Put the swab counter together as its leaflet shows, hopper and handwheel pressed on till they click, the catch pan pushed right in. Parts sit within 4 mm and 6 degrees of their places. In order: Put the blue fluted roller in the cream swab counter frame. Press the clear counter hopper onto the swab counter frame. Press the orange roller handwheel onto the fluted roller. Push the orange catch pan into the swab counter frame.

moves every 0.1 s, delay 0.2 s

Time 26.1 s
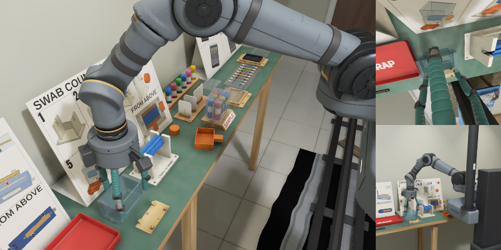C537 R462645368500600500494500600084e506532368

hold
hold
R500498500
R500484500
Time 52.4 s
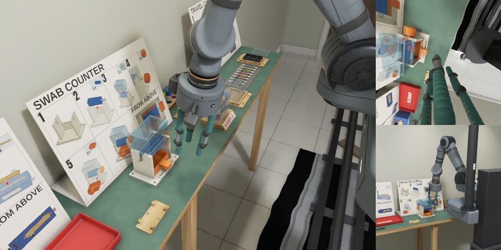C537 R501627393486599508585508552044e536500382

hold
hold
hold
hold
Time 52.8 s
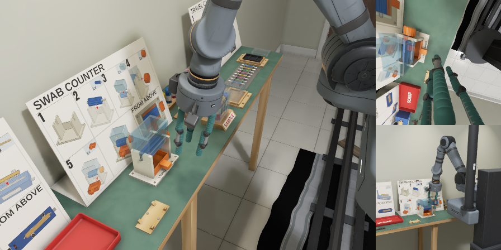C537 R501627393486599508585508552044e536500382

hold
hold
hold
hold
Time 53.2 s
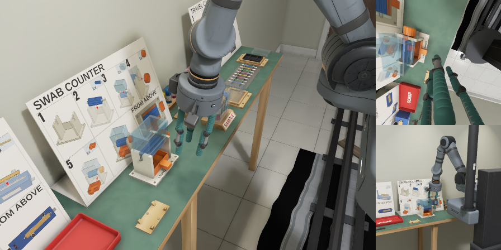C537 R501627393486599508585508552044e536500382

done
